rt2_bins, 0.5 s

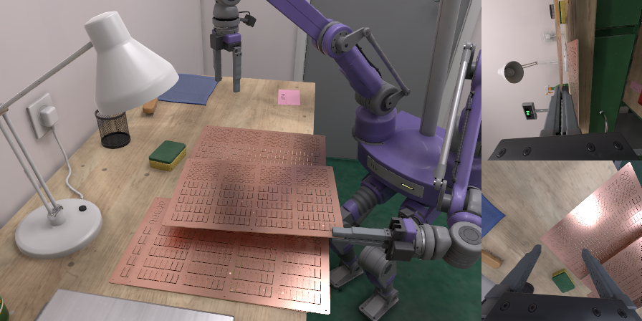R 520 -248 165, 0 0 -100, 0 100 0, 80. L 596 257 36, 75 -66 2, 0 -2 -100, 2. Camera 1077 604 588, -48 -68 -56, -82 58 0

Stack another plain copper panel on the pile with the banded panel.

0 128 128 128 128 128 128 0 192 193 126 128 129 116 255
